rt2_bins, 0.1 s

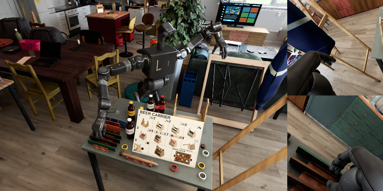R 432 -691 86, 0 0 -100, 70 -71 0, 21, tips 15 28 125, 24 63 126, 6 63 126, -10 40 66, -21 39 60. L 337 354 460, 0 0 -100, -100 0 0, 96, tips 15 12 123, 24 -105 124, 6 -106 125, -10 -40 66, -21 -39 60. Base. Camera 1252 -785 993, -73 36 -59, 44 90 1

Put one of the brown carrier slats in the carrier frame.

0 128 128 127 128 128 128 216 128 128 128 128 128 128 128 127 128 128 128 128 128 128 128 128 128 128 128 128 128 0 128 128 128 128 128 128 128 128 128 128 128 128 128 128 128 128 128 128
